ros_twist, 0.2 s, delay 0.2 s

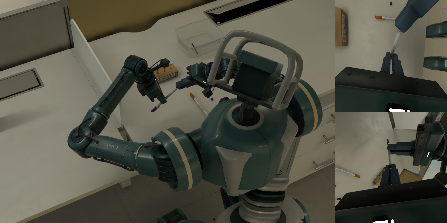R 401 -2 162, 52 57 -63, 13 68 72, 4. L 414 64 110, -9 -42 -90, -98 18 1, 8. Base. Camera -682 635 1466, 58 -31 -76, -47 -88 0

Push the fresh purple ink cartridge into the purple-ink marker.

right_twist: {linear: {x: -0.004, y: -0.008, z: 0.008}, angular: {x: 0.00, y: 0.00, z: 0.00}}
right_gripper: {position: 0.000}
left_twist: {linear: {x: 0.002, y: 0.009, z: -0.007}, angular: {x: 0.00, y: 0.00, z: 0.00}}
left_gripper: {position: 0.000}
cmd_vel: {linear: {x: 0.000, y: 0.000}, angular: {z: 0.00}}
